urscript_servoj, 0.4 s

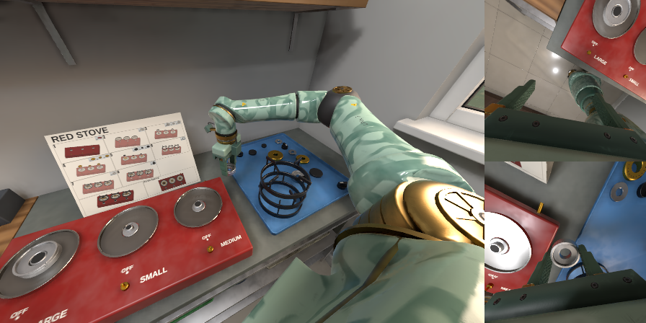R joints 103 54 -103 97 -117 98 -11, 497 -307 132, 0 0 -100, 39 -92 0, 51. L joints 157 72 -131 121 153 -120 85, 357 354 295, 0 0 -100, 0 -100 0, 110. Torso joints 346. Base. Head -41 40. Camera 128 -55 532, 58 -50 -64, -65 -76 0
servoj([1.7912, 0.9410, -1.7993, 1.6917, -2.0505, 1.7124, -0.1876]) # right
rq_move(137) # right
servoj([2.7433, 1.2635, -2.2900, 2.1189, 2.6773, -2.0890, 1.4816]) # left
rq_move(0) # left
set_torso([0.346])
set_base([0.000, 0.000, 0.0000])
set_head([-0.7085, 0.6970])

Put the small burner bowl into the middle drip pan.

servoj([1.7692, 0.7131, -1.7678, 1.7028, -2.0463, 1.7084, 0.0531]) # right
rq_move(161) # right
servoj([2.7422, 1.2649, -2.2900, 2.1196, 2.6758, -2.0880, 1.4808]) # left
set_base([0.000, 0.000, 0.0001])
